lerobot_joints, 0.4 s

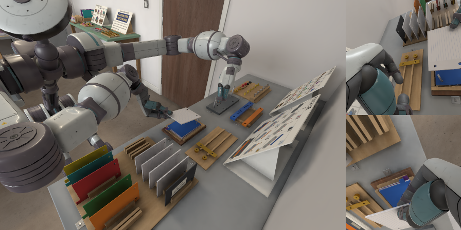R joints 128 4 -91 124 -131 84 100, 564 279 106, 86 46 -21, -26 6 -96, 0, tips 19 47 152, 26 64 155, 9 56 79. L joints 130 75 -81 87 120 -81 -54, 713 488 161, 0 0 -100, -38 93 0, 12, tips 24 -35 133, 26 -81 135, 8 -54 93. Torso joints 272. Base. Camera 948 -196 584, -47 63 -62, 77 64 6
{"right_j1.pos": 127.7, "right_j2.pos": 4.3, "right_j3.pos": -91.2, "right_j4.pos": 123.9, "right_j5.pos": -131.5, "right_j6.pos": 84.0, "right_j7.pos": 100.2, "right_grip.pos": 0, "right_thumb_x.pos": 18.9, "right_thumb_y.pos": 47.4, "right_thumb_z.pos": 152.0, "right_index_x.pos": 25.6, "right_index_y.pos": 63.8, "right_index_z.pos": 154.7, "right_middle_x.pos": 8.9, "right_middle_y.pos": 56.2, "right_middle_z.pos": 78.7, "left_j1.pos": 130.0, "left_j2.pos": 74.7, "left_j3.pos": -80.7, "left_j4.pos": 87.5, "left_j5.pos": 120.3, "left_j6.pos": -80.6, "left_j7.pos": -54.2, "left_grip.pos": 10, "left_thumb_x.pos": 24.3, "left_thumb_y.pos": -35.1, "left_thumb_z.pos": 133.3, "left_index_x.pos": 26.2, "left_index_y.pos": -81.0, "left_index_z.pos": 135.4, "left_middle_x.pos": 8.3, "left_middle_y.pos": -54.1, "left_middle_z.pos": 92.6, "t1.pos": 272.0, "forward.pos": 0.0, "left.pos": 0.0, "turn_left.pos": 0.0}

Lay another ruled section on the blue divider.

{"right_j1.pos": 125.7, "right_j2.pos": 5.1, "right_j3.pos": -90.9, "right_j4.pos": 123.7, "right_j5.pos": -133.6, "right_j6.pos": 80.7, "right_j7.pos": 99.9, "right_grip.pos": 0, "right_thumb_x.pos": 32.4, "right_thumb_y.pos": 68.4, "right_thumb_z.pos": 143.9, "right_index_x.pos": 28.3, "right_index_y.pos": 46.7, "right_index_z.pos": 147.5, "right_middle_x.pos": 8.9, "right_middle_y.pos": 56.2, "right_middle_z.pos": 78.7, "left_j1.pos": 130.0, "left_j2.pos": 74.7, "left_j3.pos": -80.8, "left_j4.pos": 87.5, "left_j5.pos": 120.3, "left_j6.pos": -80.6, "left_j7.pos": -54.2, "left_grip.pos": 10, "left_thumb_x.pos": 24.4, "left_thumb_y.pos": -34.7, "left_thumb_z.pos": 133.3, "left_index_x.pos": 26.2, "left_index_y.pos": -81.0, "left_index_z.pos": 135.5, "left_middle_x.pos": 8.4, "left_middle_y.pos": -54.7, "left_middle_z.pos": 91.8, "t1.pos": 272.0, "forward.pos": 0.0, "left.pos": 0.2, "turn_left.pos": 0.0}
